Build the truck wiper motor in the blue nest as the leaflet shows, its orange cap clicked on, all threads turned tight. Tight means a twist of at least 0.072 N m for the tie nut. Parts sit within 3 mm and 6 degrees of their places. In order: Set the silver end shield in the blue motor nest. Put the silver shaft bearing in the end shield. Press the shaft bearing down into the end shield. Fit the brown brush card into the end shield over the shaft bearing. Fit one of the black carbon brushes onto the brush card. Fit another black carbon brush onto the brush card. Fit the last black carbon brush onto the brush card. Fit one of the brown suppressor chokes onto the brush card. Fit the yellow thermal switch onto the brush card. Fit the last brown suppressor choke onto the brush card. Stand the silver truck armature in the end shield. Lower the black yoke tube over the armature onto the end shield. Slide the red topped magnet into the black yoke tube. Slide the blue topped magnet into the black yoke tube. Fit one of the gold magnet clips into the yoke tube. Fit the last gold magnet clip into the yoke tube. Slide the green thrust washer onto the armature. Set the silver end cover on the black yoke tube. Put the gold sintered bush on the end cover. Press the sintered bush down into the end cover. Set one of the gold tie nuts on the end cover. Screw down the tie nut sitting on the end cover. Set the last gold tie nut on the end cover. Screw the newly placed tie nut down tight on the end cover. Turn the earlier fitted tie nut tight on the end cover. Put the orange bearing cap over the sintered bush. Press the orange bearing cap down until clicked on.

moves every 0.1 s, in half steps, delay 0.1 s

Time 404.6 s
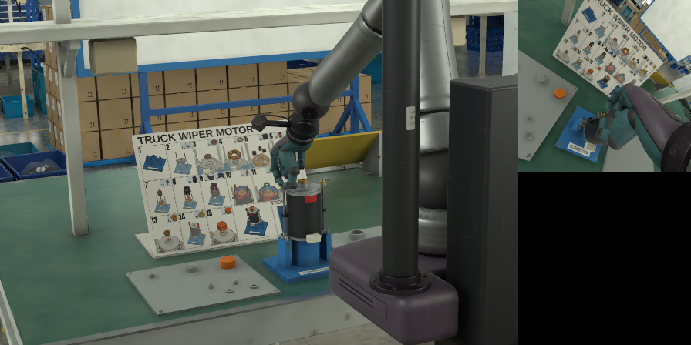C514 R508619696500600501459499591006t517532607i518562608m507544574r491540566l479539559e565508621

R501498502501428502500e657572584
R501496502501426502500
R502494501501422502500
R502494501501414502500
R501496502501412504500t500505500i500495500
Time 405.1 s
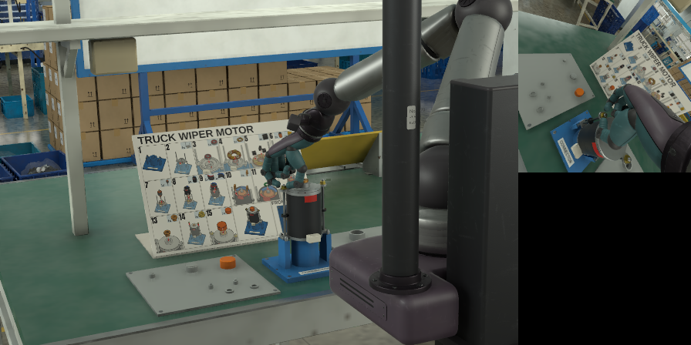C514 R508619696500600501416500554006t517532607i518562608m507544574r491540566l479539559e597525639

R500498500501436504500
R499502498i500495500
R499502496500490500500i500499500
R501504496499504498500t500499500i500501500
R501504498499534498500t501500498i501496498r499500499
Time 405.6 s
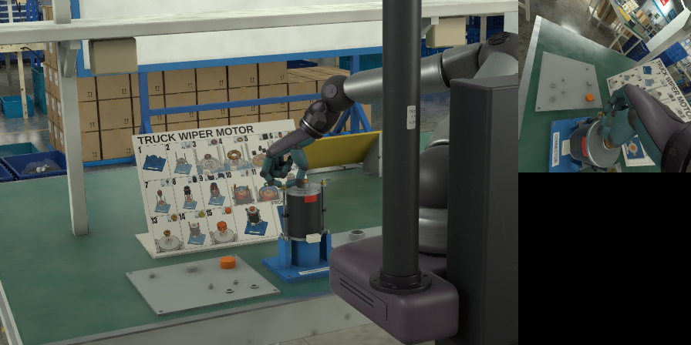C514 R508619697498600501402498522000t517536607i518558608m507544574r491540566l479539559e611548650

R501504496499566498500t501501498i501495498m499500499l500500499
R501502496500586500500t501502498i501495498m499500498r500500498l500500498
R503502495500590500500t501503499i501495499m500500498e348340406
R505502495502586499500t501504499i501495499m500500498r500501498
R505500495502580499500t501505498i500494498l500500499e332400408
